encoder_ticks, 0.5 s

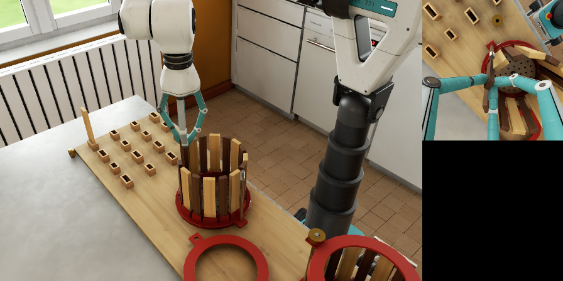R joints 115 37 -120 94 -70 76 116, 525 -131 1078, -1 0 -100, -39 92 0, 3, tips 0 -14 198, 3 4 197, -4 4 197. Torso joints 438. Base. Camera 906 454 1635, -48 -61 -62, -78 63 -2
3361,2469,684,3114,1247,2910,3369,3,0,-14,198,3,4,197,-4,4,197,438,0,0,2048

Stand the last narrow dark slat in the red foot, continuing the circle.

3351,2468,680,3116,1238,2900,3372,22,0,9,189,-19,-12,184,18,-10,185,438,0,0,2048
